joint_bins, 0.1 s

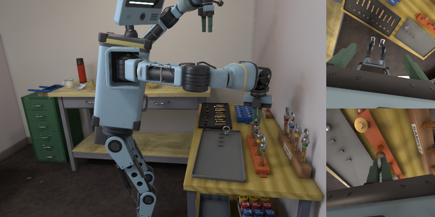R joints 98 46 -91 70 88 -85 -32, 565 -377 141, 0 -1 -100, 83 -56 1, 7. L joints 143 4 -93 55 124 -112 57, 453 27 536, 1 0 -100, 0 -100 0, 110. Torso joints 497. Base. Camera 71 -1334 558, 8 95 -31, 99 -10 -6

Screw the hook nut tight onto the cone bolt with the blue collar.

127 128 130 128 127 127 169 0 128 128 128 128 128 128 128 255 128 128 128 128
